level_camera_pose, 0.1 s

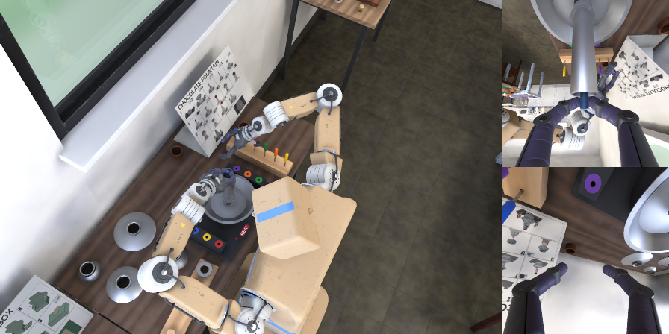R -41 1449 924, -64 77 5, -7 0 -100, 54, tips 0 -36 146, 0 35 146. L -18 1317 735, 40 58 71, -87 1 49, 8, tips 0 11 146, 0 -13 146. Base. Camera 1647, 4 87 50, 100 -5 0
R490862481436577505493500400054t500500500i500500500 L495829434540558571413501549008t500500500i500500500 B500500500

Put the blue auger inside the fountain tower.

Rt500499500 L495829434540558571413501549000t500493497i500511496
